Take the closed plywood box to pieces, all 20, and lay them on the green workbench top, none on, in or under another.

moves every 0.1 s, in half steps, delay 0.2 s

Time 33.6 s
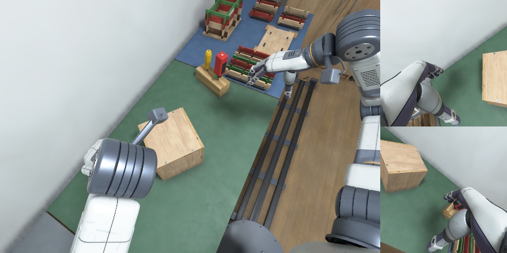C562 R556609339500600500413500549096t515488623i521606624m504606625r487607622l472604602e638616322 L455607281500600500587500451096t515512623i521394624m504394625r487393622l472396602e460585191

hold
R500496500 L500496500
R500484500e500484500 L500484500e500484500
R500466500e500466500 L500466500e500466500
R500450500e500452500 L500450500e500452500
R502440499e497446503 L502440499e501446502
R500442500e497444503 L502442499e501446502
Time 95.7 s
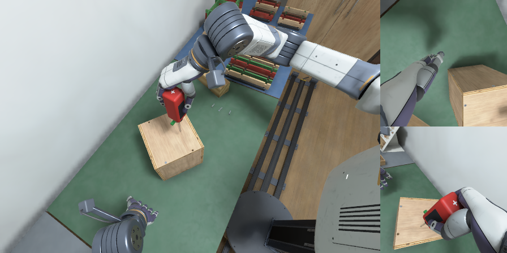C562 R485601316496600491400497510032t532525623i519575625m504568625r488567622l473569609e565596366 L466645274535546582540414532029t556396574i527357597m504347602r482355597l461380588e489609165

R449500410
R464508433t494535486
R478516459
R491514484
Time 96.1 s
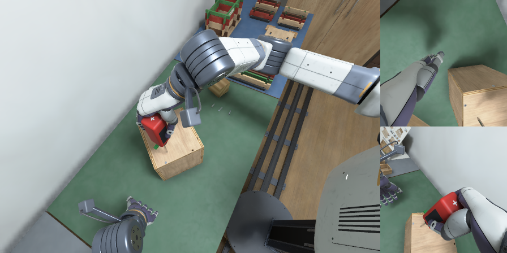C562 R475602298496599490401497510032t532525623i519576625m504568625r488567622l473569609e553594355 L466645274535546582540414532029t556396574i527357597m504347602r482355597l461380588e489609165

hold
R501498502
hold
hold
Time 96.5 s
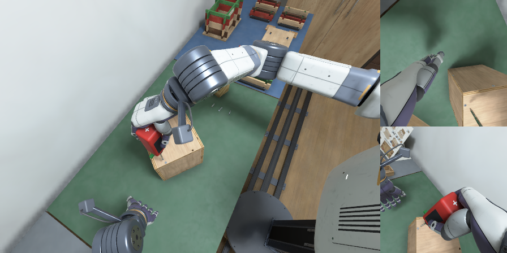C562 R474604297496599490401497510032t531525623i519576625m504568625r488567622l473569609e551595353 L466644274535546582540414532029t556396574i527357597m504347602r482355597l461380588e489610165

R506502495
R510508494
R510512494
R507510496
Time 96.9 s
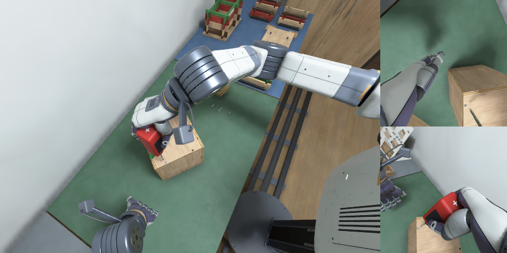C562 R475604296496599490401497510032t531525623i519576625m504568625r488567622l473569609e552595353 L466645274535546582540414532029t556396574i527357597m504347602r482355597l461380588e489610165

R503508497
R502506499
R502506499
R502508499
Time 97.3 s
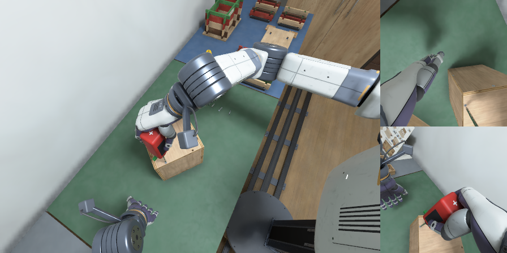C562 R475606296496599490401497510032t531525623i519576625m504568625r488567622l473569609e552597354 L466645274535546582540414532029t556396574i527357597m504347602r482355597l461380588e489610165

R502512499
R500516500
R500522500
R500526500
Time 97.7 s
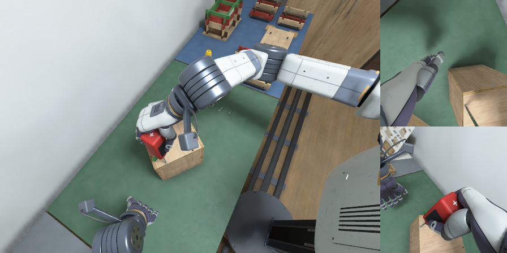C562 R476608296495599490401496510032t532525623i519576625m504567625r488567622l473569609e553598354 L466644274534546582540414532029t556396574i527357597m504347602r482355597l461380588e489609165

R500530500
R500532500
Rt485534487m501491498
hold
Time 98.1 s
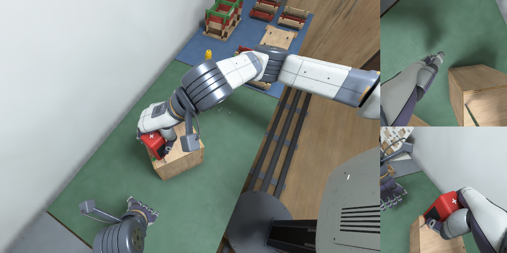C562 R476608296493599490401494511029t539526622i517575625m504565623r488567622l473569609e553599354 L466644274534546582540414531029t556396574i527357597m504347602r482355597l461380588e489609165

hold
hold
R497530503
R497530503
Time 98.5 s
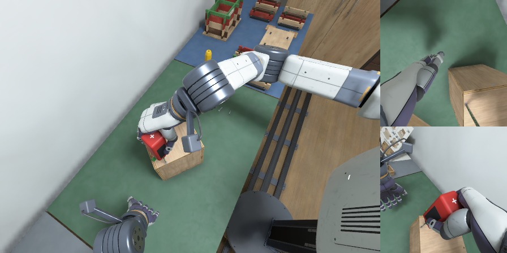C562 R476608295493599490401494511029t536526622i518575625m504566624r488567622l473569609e553599354 L466644274534546582540414531029t556396574i527357597m504347602r482355597l461380588e489610165

hold
R498528501
hold
hold
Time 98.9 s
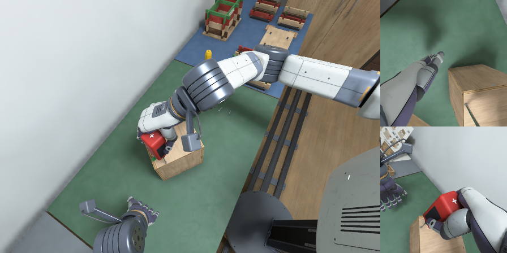C562 R476608296493599490401494510030t536526622i518575625m504566624r488567622l473569609e553599354 L466644274534546582540414531029t556396574i527357597m504347602r482355597l461380588e489610165

hold
hold
hold
hold
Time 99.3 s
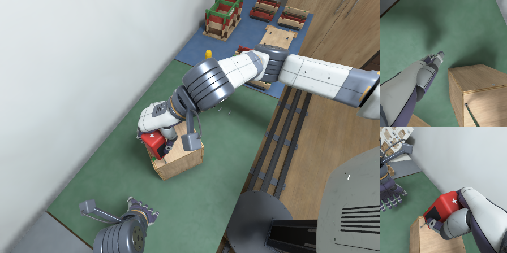C562 R476607296493599490401494510030t536526622i518575625m504566624r488567622l473569609e553599354 L466644274534546582540414531029t556396574i527357597m504347602r482355597l461380588e489610165

hold
R497530500
R497528500
hold
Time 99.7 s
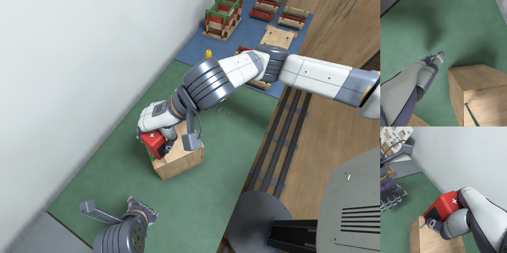C562 R476607296493599490401494510030t536526622i518575625m504566624r488567622l473569609e553598354 L466644274534546582540414531029t556396574i527357597m504347602r482355597l461380588e489610165

R497528503
R498528501
R498528501
R498528501
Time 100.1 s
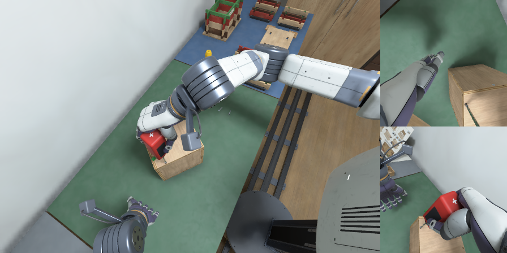C562 R476607296493599490401494510030t535526622i518575625m504566624r488567622l473569609e553598354 L466644274534546582540414531029t556396574i527357597m504347602r482355597l461380588e489610165

hold
R498528501
R498526501
hold
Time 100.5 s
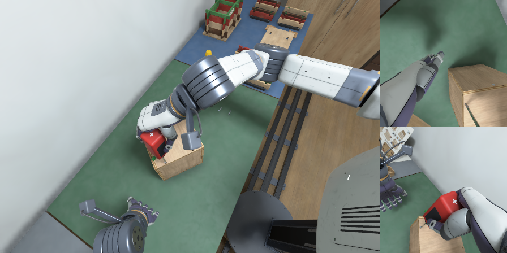C562 R476606296493599490401494510030t535526622i518575625m504566624r488567622l473569609e553598354 L466644274534546582540414531029t556396574i527357597m504347602r482355597l461380588e489609165

R496526501
hold
R498526501
R498526501
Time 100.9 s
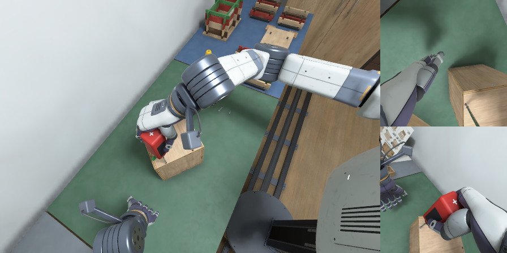C562 R476606295493599490401495510031t534525623i518575625m504566625r488567622l473569609e553597354 L466644274534546582540414531029t556396574i527357597m504347602r482355597l461380588e489609165

R498526501
hold
R498524501
hold
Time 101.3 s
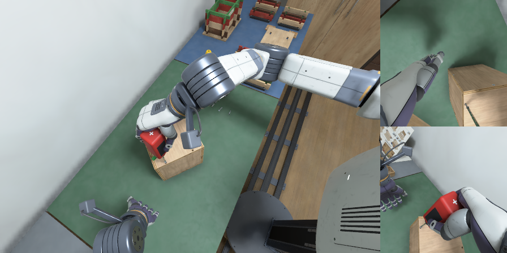C562 R476605296493599490401495510031t534525623i518575625m504567625r488567622l473569609e553597354 L466644274534546582540414531029t556396574i527357597m504347602r482355597l461380588e489609165

hold
hold
hold
hold
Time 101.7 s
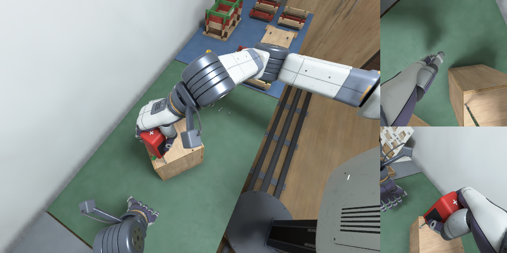C562 R476605295493599489401495510031t533525623i518575625m504567625r488567622l473569609e553597354 L466644274534546582540414531029t556396574i527357597m504347602r482355597l461380588e489609165

R497524500
R497514500
R497504500
R496500501
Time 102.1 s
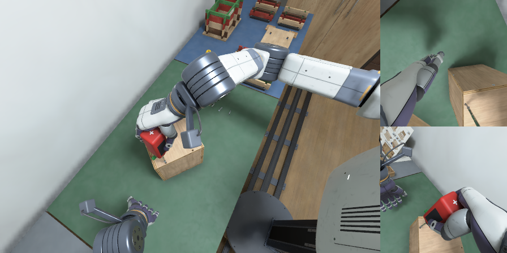C562 R476605296494599490401495510032t532525623i518576625m504568625r488567622l473569609e552597354 L466644274534546582540414532029t556396574i527357597m504347602r482355597l461380588e489610165

R496498501
R497498500
R500498497t495536486m501486495
R503496497
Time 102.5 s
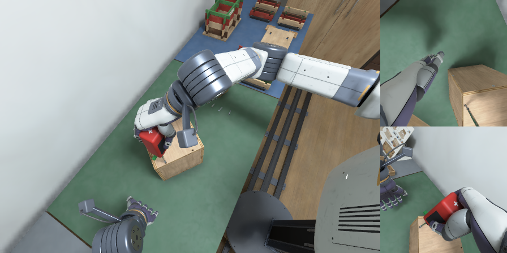C562 R475604296496599490401497510034t527525623i519576625m504570626r488567622l473569609e552596353 L466644274535546582540414532029t556396574i527357597m504347602r482355597l461380588e489610165

R504496499t497536485
R505496503
R504496505t498536485
R500494506
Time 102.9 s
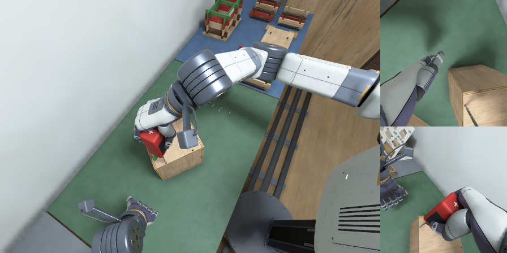C562 R476604295496599490401497510034t527524624i519576625m504570626r488567622l473569609e552596353 L466644274535546582540414532029t556396574i527357597m504347602r482355597l461380588e489609165

R497494503
R494494500t499536485
R498496494
R500496494
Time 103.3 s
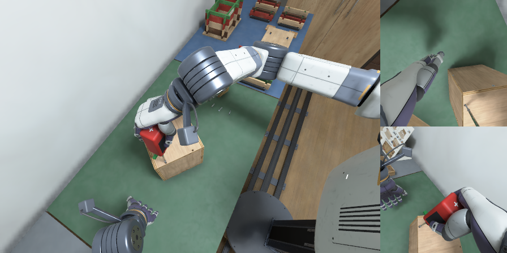C562 R475604296496599490401497510034t528524624i519576625m504570626r488567622l473569609e552595353 L466644274535546582540414532029t556396574i527357597m504347602r482355597l461380588e489609165

R505496496
R504494499t499536485
R503490503
R500486503
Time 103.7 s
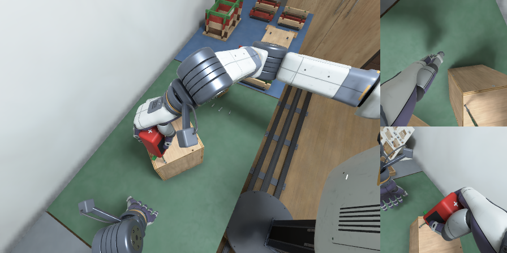C562 R476603295496599490401497510033t529524623i519576625m504569626r488567622l473569609e551595353 L466644274535546582540414532029t556396574i527357597m504347602r482355597l461380588e489609165

R500482503
R500478500e498480504
R503478500e498480504
R512480508
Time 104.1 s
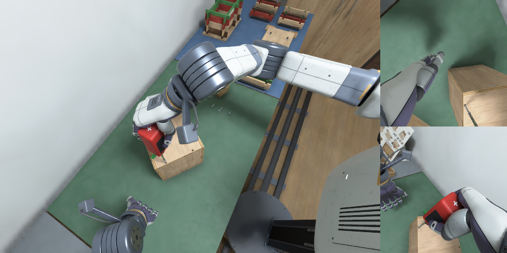C562 R476600296496599490401497510033t531525623i519576625m504569626r488567622l473569609e551593353 L466645274535546582540414532029t556396574i527357597m504347602r482355597l461380588e489610165

R519482516t498536485m500487495
R517486514
hold
hold
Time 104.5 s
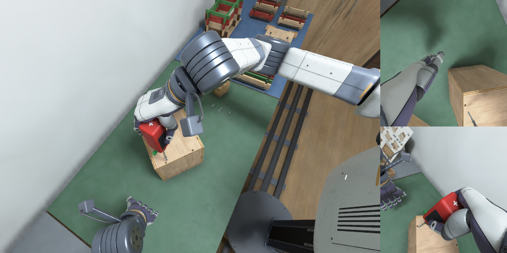C562 R478597298496599490401497510032t532525623i519576625m503568625r488567622l473569609e552591355 L466644274535546582540414532029t556396574i527357597m504347602r482355597l461380588e489610165

hold
R500498500
hold
R512498511
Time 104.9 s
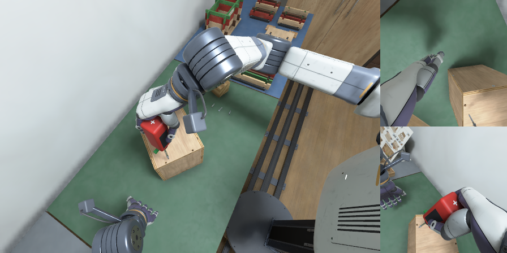C562 R478597298496599490401497510032t532525623i519576625m503568625r488567622l473569609e552591355 L466645274535546582540414532029t556396574i527357597m504347602r482355597l461380588e489610165

R528498526
R550496546
R570494566
R583494579
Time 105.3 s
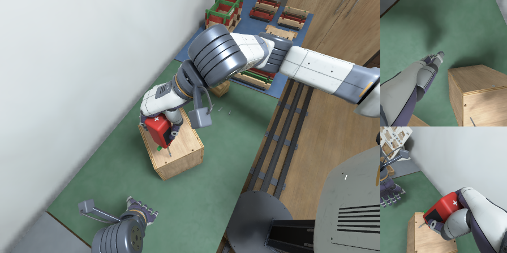C562 R483597302496599490401497510032t533525623i519576625m503568625r488567622l473569609e556592359 L466645274535546582540414531029t556396574i527357597m504347602r482355597l461380588e489610165

R592494585
R592496585
R590496583
R589506582
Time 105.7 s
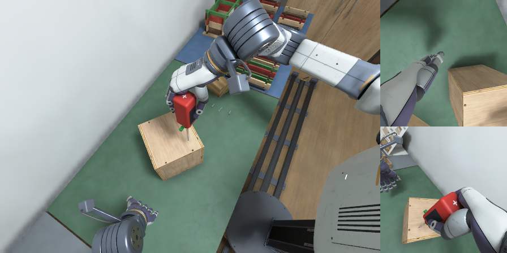C562 R499596318495599490401496510032t533525623i519576625m503568625r488567622l473569609e573596371 L466644274535546582540414532029t556396574i527357597m504347602r482355597l461380588e489610165

R586522582e630514547
R581544576
R578560573
R574570568
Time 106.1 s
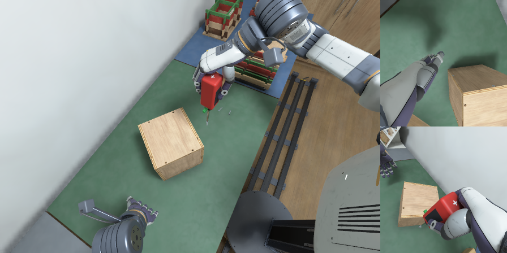C562 R515600333495599490401496510032t533525623i519576625m503567625r488567622l473569609e596598380 L466644274535546582540414531029t556396574i527357597m504347602r482355597l461380588e489609165

R572574568
R570574566
R570572566
R573574566
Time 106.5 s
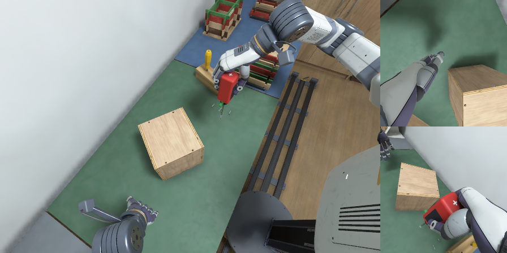C562 R529614346496599490401497510032t533525623i519576625m503567625r488567622l473569609e625599381 L466645274535546582540414532029t556396574i527357597m504347602r482355597l461380588e489609165

R572574568
R570574566
R572574568
R568570563
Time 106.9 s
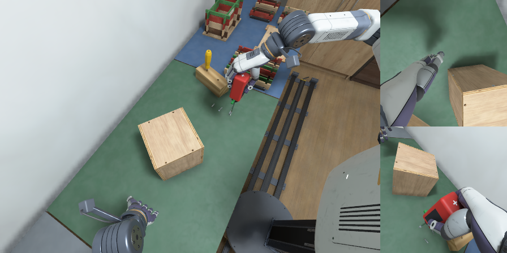C562 R543629359496599490400497509032t533525623i519576625m503567625r488567622l473569609e650583377 L466644274535546582540414531029t556396574i527357597m504347602r482355597l461380588e489609165

R563568561
R549562548
R533554532
R515540514
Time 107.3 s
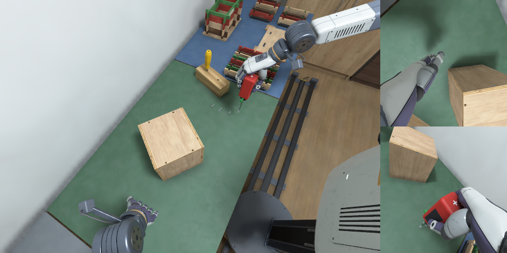C562 R555642370496599490400497509032t533525623i519576625m503567625r488567622l473569609e658567372 L466644274535546582540414532029t556396574i527357597m504347602r482355597l461380588e489609165

R504524502
R498512494
R494504487
R490502479
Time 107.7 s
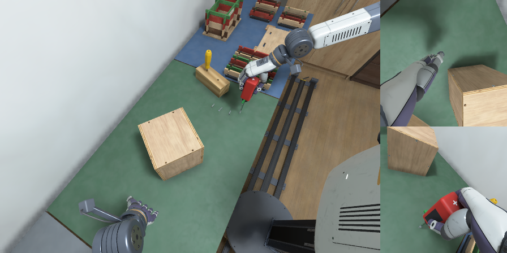C562 R557648372496599490401497509032t533525623i519576625m503567625r488567622l473569609e658568372 L466645274535546582540414532029t556396574i527357597m504347602r482355597l461380588e489609165

R486502475
R484500472
R482500470500500500500
R482496470
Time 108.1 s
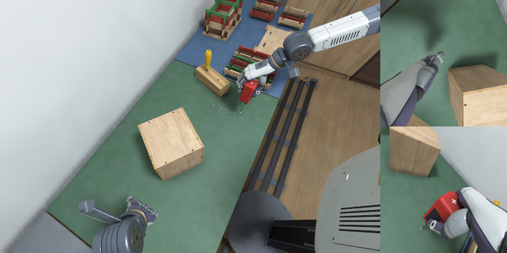C562 R554649367496599490400497509031t533525623i519576625m503567625r488567622l473569609e657571373 L466644274534546582540414532029t556396574i527357597m504347602r482355597l461380588e489609165

R481490469
R481472466
R479450460
R481444466t495535486i501478495m501489496
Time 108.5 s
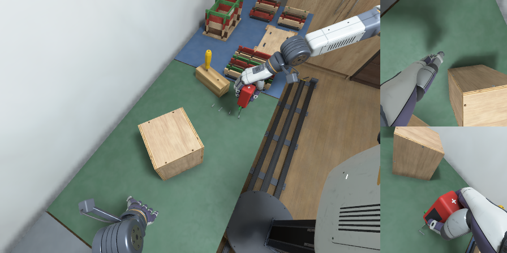C562 R551646361496599490401497510031t533525623i519576625m503567625r488567622l473569609e655575374 L466645274535546582540414532029t556396574i527357597m504347602r482355597l461380588e489609165

R487464479
R496486493
hold
hold
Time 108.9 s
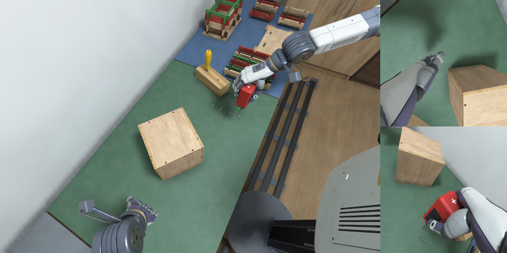C562 R548640357496599491401497510031t533525623i519576625m503567625r488567622l473569609e654577375 L466644274535546582540414532029t556396574i527357597m504347602r482355597l461380588e489609165

R494488518500504500500
R489476539498506501500
R481460567498512501500
R475454585498514501500
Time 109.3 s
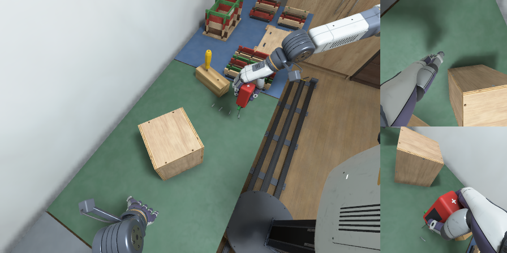C562 R547638362495599490401497512031t533525623i519576625m503567625r488567622l473569609e654577375 L466644274535546582540414532029t556396574i527357597m504347602r482355597l461380588e489609165

R471456599497516503500
R469470605497516503500t494535486
R471482610497518503500
R467492612498518501500
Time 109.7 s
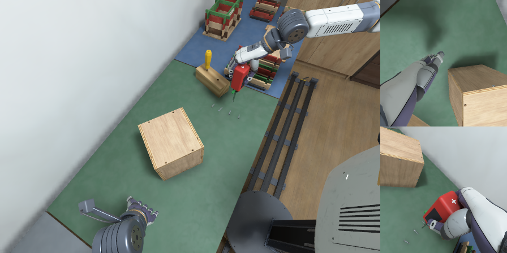C562 R543631378493599489402496521031t533525623i519576625m503567625r488567622l473569609e652581376 L466644274534546582540414532029t556396574i527357597m504347602r482355597l461380588e489609165

R467496612500518503500e456550514
R468500610500516503500e451546513
R471502601500516503500
R473506592498512501500
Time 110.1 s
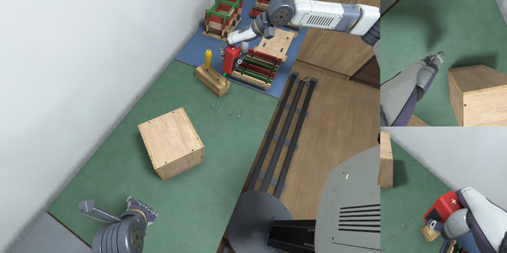C562 R536630401490599488406495533031t533525623i519576625m503567625r488567622l473569609e644591378 L466645274534546582540414532029t556396574i527357597m504347602r482355597l461380588e489610165

R480512572500508500500
R485514550
R492510525
hold
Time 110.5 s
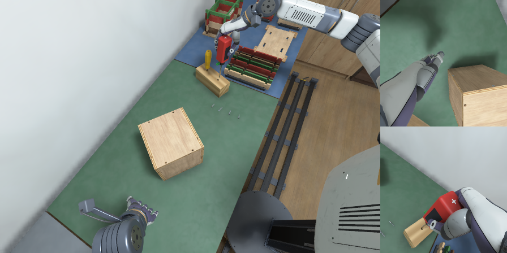C562 R532633414490599488407495538031t533525623i518576625m503567625r488567622l473569609e635597380 L466645274534546582540414532029t556396574i527357597m504347602r482355597l461380588e489609165

hold
hold
hold
R500504494
